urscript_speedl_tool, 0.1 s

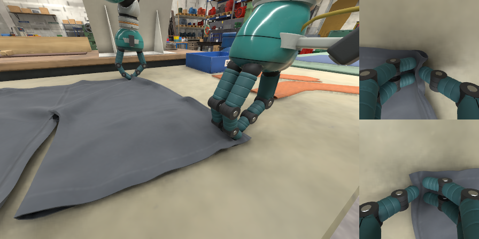R 91 118 168, -10 99 -5, -88 -12 -46, 4, tips 0 -9 141, 12 12 144, -12 13 143. L -181 118 502, -13 99 -1, 88 12 45, 3, tips 0 8 140, 12 -12 143, -12 -12 143. Base. Head 2 32. Camera 133, 0 53 85, 100 0 0

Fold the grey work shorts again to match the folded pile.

speedl(in_tool([0.002, 0.007, 0.005, -0.03, -0.02, 0.00]), a=5) # right
rq_move(255) # right
set_thumb([0.000, 0.033, -0.013]) # right
set_index([0.000, -0.033, -0.011]) # right
set_middle([0.000, -0.033, -0.012]) # right
speedl(in_tool([0.000, -0.009, 0.003, 0.04, -0.01, 0.00]), a=5) # left
rq_move(255) # left
set_thumb([0.000, -0.042, -0.017]) # left
set_index([0.000, 0.038, -0.012]) # left
set_middle([0.000, 0.041, -0.012]) # left
set_base([0.000, 0.000, 0.00])
set_head([0.00, 0.00])
